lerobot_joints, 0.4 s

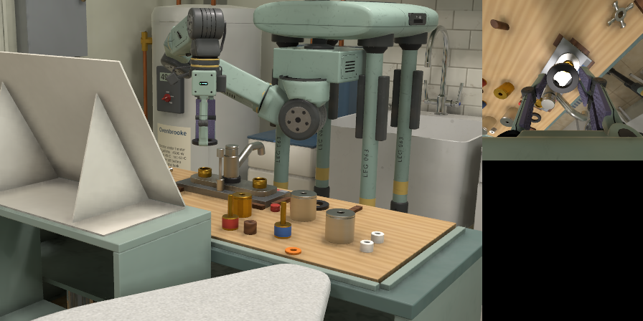R joints 72 112 -63 117 -58 102 108, 587 -39 137, 1 0 -100, -81 -58 -1, 56. Torso joints 573. Camera 1732 893 412, -79 -57 -22, -59 81 2
{"j1.pos": 72.3, "j2.pos": 111.6, "j3.pos": -62.7, "j4.pos": 117.4, "j5.pos": -58.1, "j6.pos": 101.5, "j7.pos": 108.4, "grip.pos": 47, "t1.pos": 572.8}

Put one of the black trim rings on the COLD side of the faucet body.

{"j1.pos": 74.8, "j2.pos": 108.3, "j3.pos": -67.2, "j4.pos": 123.6, "j5.pos": -61.9, "j6.pos": 97.5, "j7.pos": 114.4, "grip.pos": 41, "t1.pos": 574.0}
